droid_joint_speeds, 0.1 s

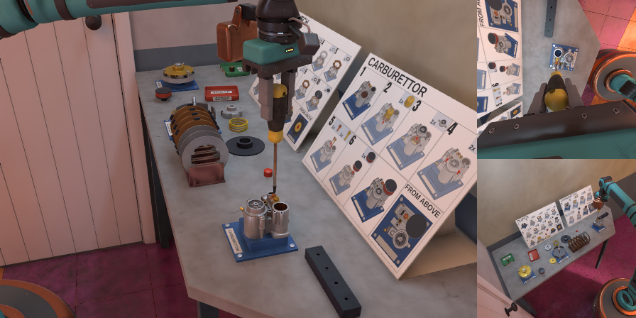R joints 12 10 75 0 95 -128, 741 -143 265, 1 0 -100, -90 -44 -1, 33. Camera 527 -830 581, 18 85 -50, 98 -21 0

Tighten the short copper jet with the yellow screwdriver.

[-0.01, 0.00, 0.03, -0.01, -0.03, -0.10, 0.79]
